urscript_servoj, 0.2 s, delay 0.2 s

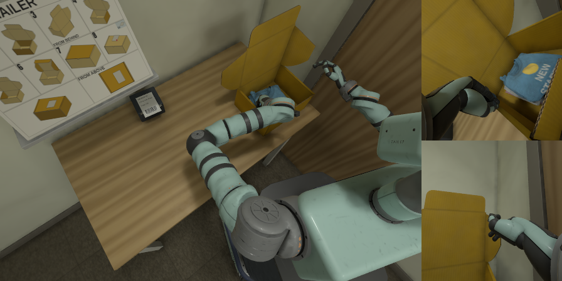R joints 10 47 -10 121 25 -29 82, 520 -226 244, 58 67 -47, 79 -31 53, 0, tips 40 73 62, 17 68 105, 3 68 105. L joints 66 26 -67 105 61 -112 118, 479 -9 131, 8 2 -100, -100 4 -7, 0, tips 13 -41 102, 18 -45 105, 4 -41 105. Torso joints 267. Base. Camera 66 353 897, 40 -14 -91, -28 -96 3
servoj([0.1828, 0.8145, -0.1698, 2.1152, 0.4423, -0.5011, 1.4349]) # right
rq_move(255) # right
set_thumb([0.040, 0.073, 0.062]) # right
set_index([0.017, 0.068, 0.105]) # right
set_middle([0.003, 0.068, 0.105]) # right
servoj([1.1497, 0.4541, -1.1671, 1.8377, 1.0590, -1.9575, 2.0589]) # left
rq_move(255) # left
set_thumb([0.013, -0.041, 0.102]) # left
set_index([0.018, -0.045, 0.105]) # left
set_middle([0.004, -0.041, 0.105]) # left
set_torso([0.267])
set_base([0.000, 0.000, 0.0000])

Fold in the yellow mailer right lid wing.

servoj([0.2537, 0.8223, -0.1909, 2.1627, 0.3657, -0.5800, 1.4169]) # right
set_thumb([0.041, 0.072, 0.062]) # right
servoj([1.1468, 0.4548, -1.1711, 1.8328, 1.0524, -1.9498, 2.0541]) # left
set_thumb([0.014, -0.045, 0.101]) # left
set_index([0.017, -0.037, 0.102]) # left
set_middle([0.004, -0.038, 0.103]) # left
set_base([0.000, 0.000, 0.0001])
